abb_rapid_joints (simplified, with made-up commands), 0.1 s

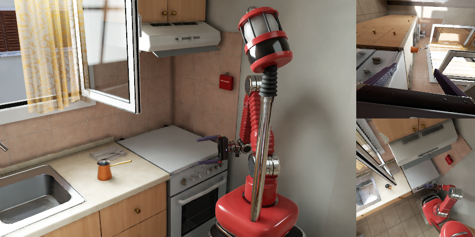R joints 37 24 144 82 89 -74, 409 42 86, 49 87 -5, 10 1 100, 128. Camera -719 1227 860, 70 -63 -33, -67 -74 1
MoveAbsJ [37.5,24.2,144.2,81.7,88.6,-73.8], v10, fine, tool0;
g_MoveTo 128.0;

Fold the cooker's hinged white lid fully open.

MoveAbsJ [36.5,33.5,144.0,83.7,90.0,-86.6], v400, fine, tool0;
